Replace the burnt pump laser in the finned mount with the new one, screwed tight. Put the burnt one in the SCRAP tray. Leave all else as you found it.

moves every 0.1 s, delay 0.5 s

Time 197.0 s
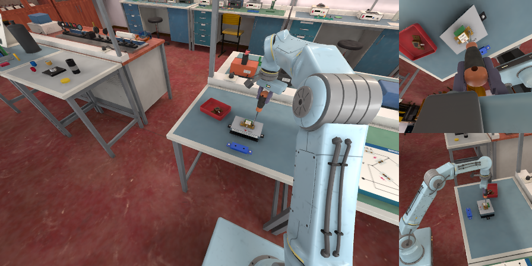C548 R563605385500600498575499434030e558549304

R498483497501483499500
R497478496501473499500
R496474496501465499500
R494494498500459500500
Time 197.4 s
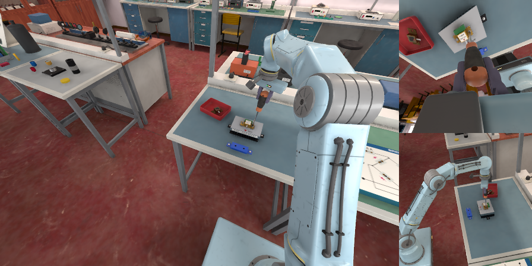C549 R563605385499600498576499435030e558549304

R491502498499452500500
R491501497500448499500
R491501498500447499500
R492500499500447500500
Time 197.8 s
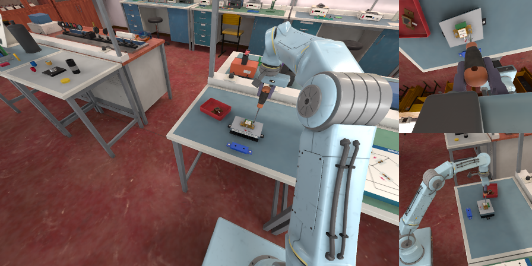C548 R562598384501600499594499467030e559547303

R494500500501446500500
R495501501501446500500
R495500501500447500500
R496500502500451499500
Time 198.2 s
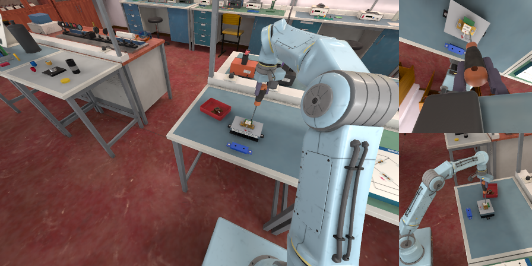C548 R558598383502600499586499550030e561547302

R498502503501454499500
R500505502501463500500
R502507501501472500500
R502508500500483500500
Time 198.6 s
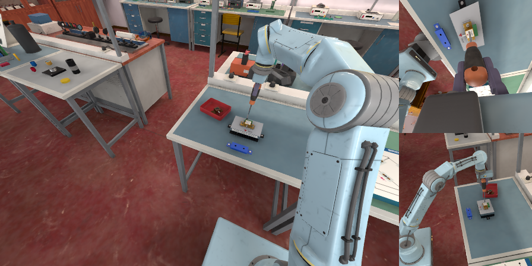C549 R555598383502600500523499597030e563547302

R500509500500492500500
R500507500500497500500
hold
hold
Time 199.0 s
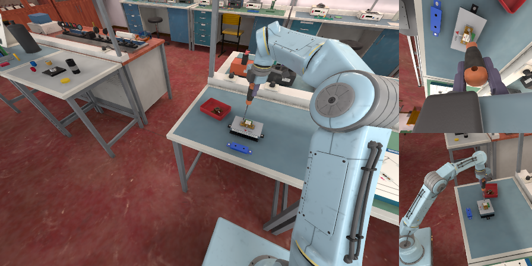C548 R555601384502600502473498596030e566547302

R501501500
R501503500500503500500
R499502499500516500500
R496501499500530500500
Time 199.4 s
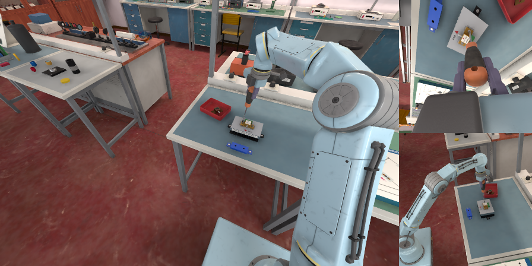C548 R555603384502600502468499595030e567548302

R494500499500537500500
R494500500500538500500
R495500501500538500500
R495500502499538500500
R496501503499538500500
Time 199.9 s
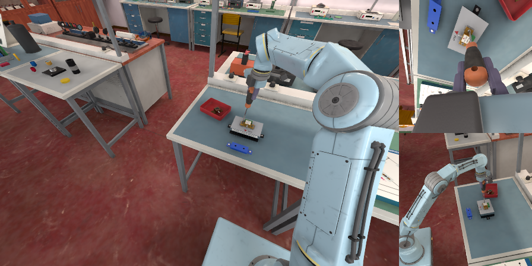C548 R555604384502600502491498600030e566547302

R496501503500537500500
R497500503500538500500
R497500504500538500500
R498501505499537500500
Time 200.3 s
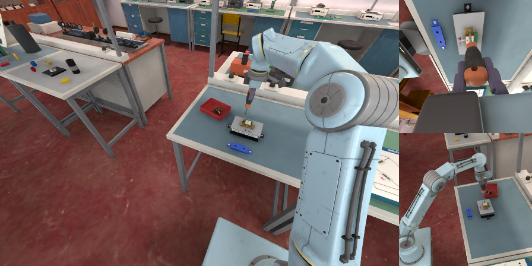C548 R553604384503600501541498591030e561548303

R498501505499539500500
R499501506500545500500
R501501506500551500500
R502501506499554500500
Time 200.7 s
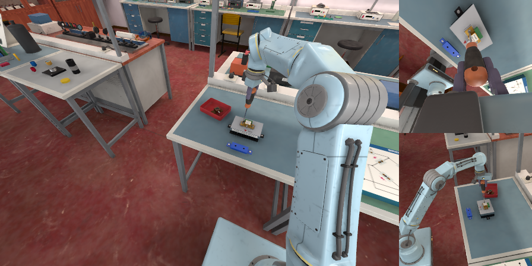C549 R551604386503600499588498548030e557549305

R503502506499555500500
R504502506499556500500
R506502505498556500500
R506503503498555500500
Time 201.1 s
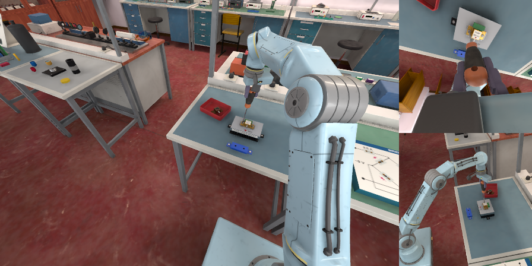C548 R550604388501600498600499492030e554551307

R507503501499555500500
R507503500499554500500
R507503499498553501500
R506503498498553501500e497499497
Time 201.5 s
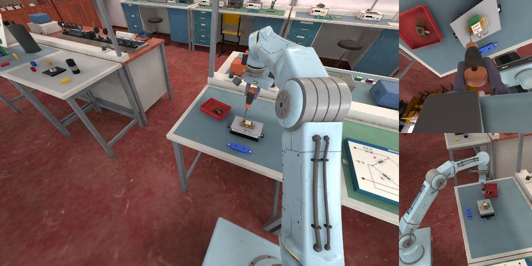C548 R552604391499600499561499421030e551554310

R505503496499553501500
R505503495499552501500
R504503494499553501500
R502503494499549501500
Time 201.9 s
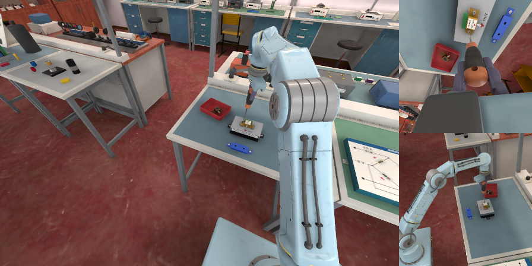C548 R555604392498600500482500402030e548554310

R501503496499530500500
R499503499499510500500
hold
hold
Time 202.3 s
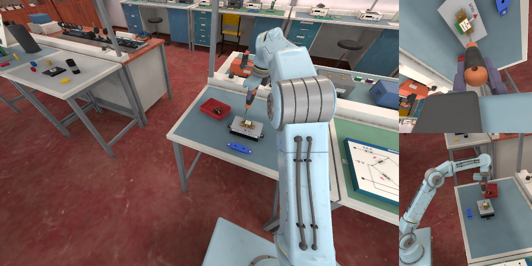C548 R558604390498600502417500444030e545552308

R500499500
R499495500500496501500
R498495502500477501500
R498497505500458500500
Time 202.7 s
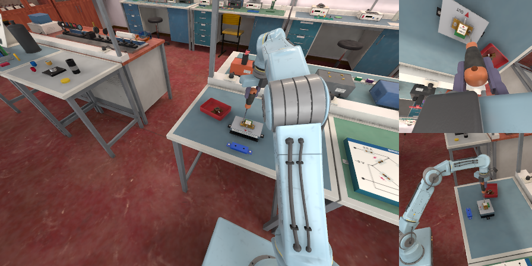C548 R558604389499600502402500479030e543552307

R497500506500449499500
R495500504500448499500
R494500503500447500500
R494500503500446500500
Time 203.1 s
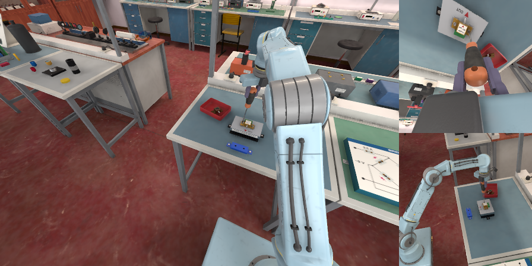C548 R558603389498600502410499457030e544552308

R493500501500446500500
R493500499500446500500
R493500498501446500500
R494499497501446499500
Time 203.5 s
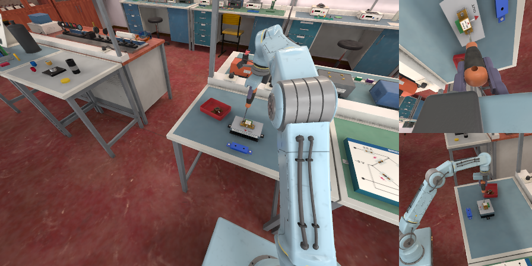C548 R556603391498600500459499409030e549554310

R494499495500446499500
R495501495500446500500
R497501494500446500500
R499500493501444499500
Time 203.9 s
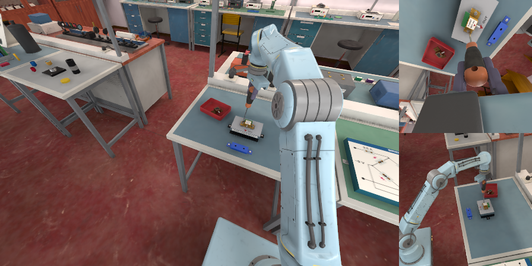C549 R553603391498600498539499408030e551554310

R500499493501445499500
R501499492500445500500
R502500493500446500500
R504500494501447500500
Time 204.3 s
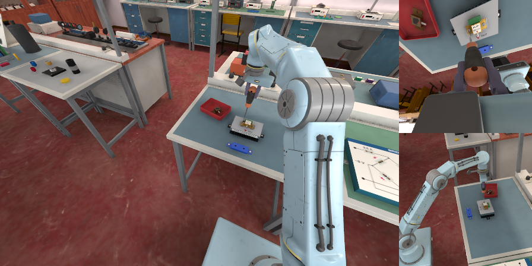C548 R551603389501600497594498467030e554552308

R504500495501447500500
R506500497500448499500
R506499497500448499500
R507500498501448500500
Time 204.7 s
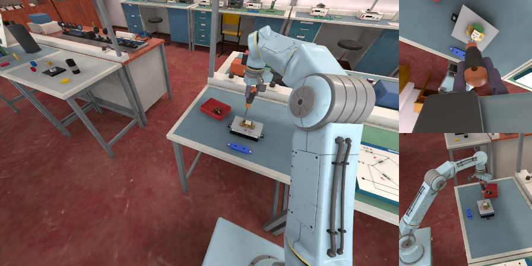C549 R551603386503600499588498548030e558549305

R507500500501450500500
R506500501500458500500
R502500501500477500500
hold
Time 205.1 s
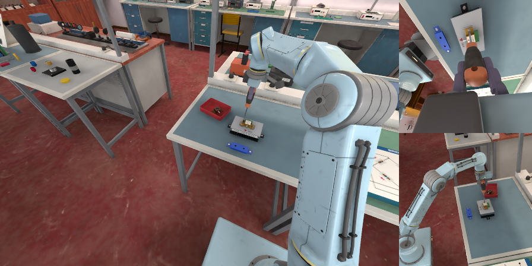C549 R553603384503600501526499596030e563547303

hold
hold
R500504499
R499507498500503500500
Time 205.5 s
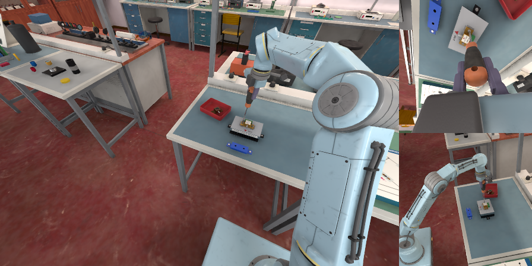C549 R556603384502600502469498595030e567548302

R497506499500521500500
R495502500499540501500
R494502501499549501500
R493502502499551500500
R493503503499553500500
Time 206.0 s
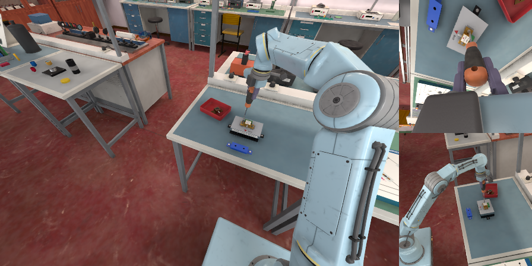C548 R556604384502600502469498595030e567547302

R494503504499554500500
R496503505499554500500
R497503506499555500500
R498503507499556500500
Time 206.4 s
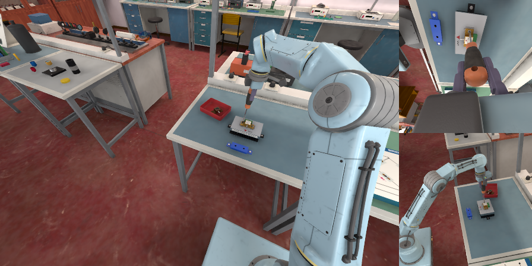C548 R553605384502600501528498596030e562547303

R500503507499556500500
R501503507499556500500
R503503507498556500500
R504503506498555500500
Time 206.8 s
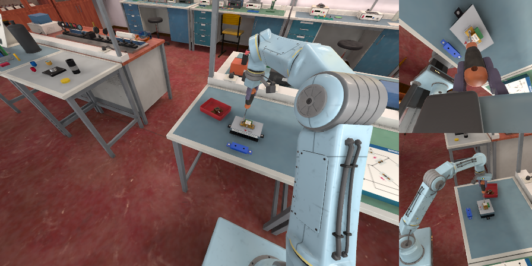C548 R551605386502600500589498546030e557549305

R505503505498555500500
R506503504498556501500
R507503503498556501500
R507503501498556500500
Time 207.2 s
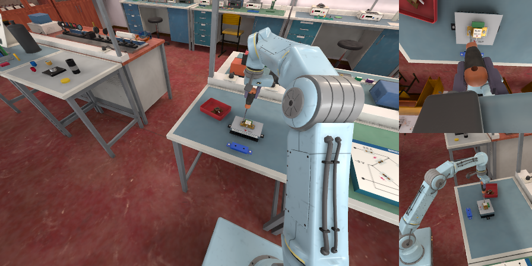C548 R551605389501600499593499464030e553552308

R506503499498555500500e496501500
R506503498498555501500
R506503497498554501500
R505503496498554501500
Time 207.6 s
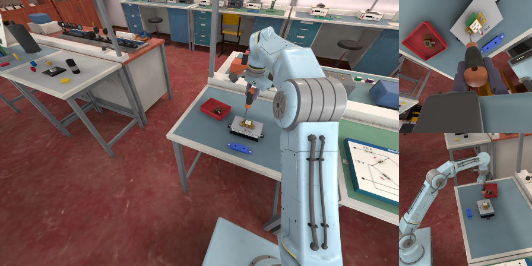C548 R553605391498600500526500404030e550554310

R504503494499553501500
R503504494499552501500
R502502495499543501500
R500497497499523501500
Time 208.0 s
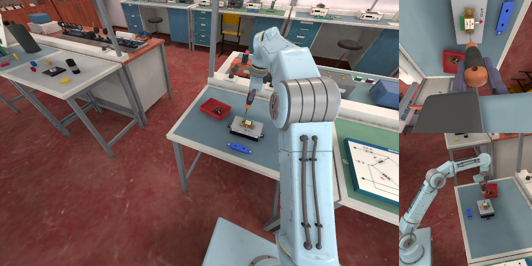C548 R556604391498600501456500410030e547553309

R499495500499496501500
R497496503500470501500
R498499506500454500500
R496499505500449499500
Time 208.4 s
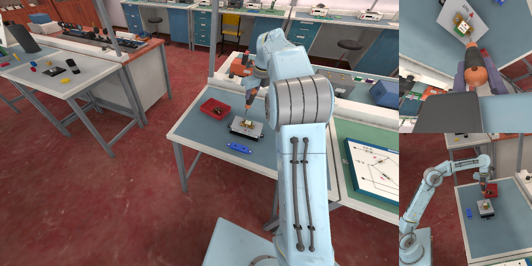C548 R558604389499600503406500467030e543552307

R495500505500448499500
R494500503501447500500
R493501502500446500500
R493499500500445500500
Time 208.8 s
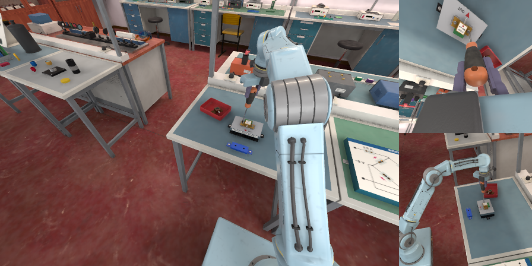C548 R557603389498600502414499450030e546553308

R493500499500445499500
R494500497501445499500
R494500496501445500500
R495500495500446500500
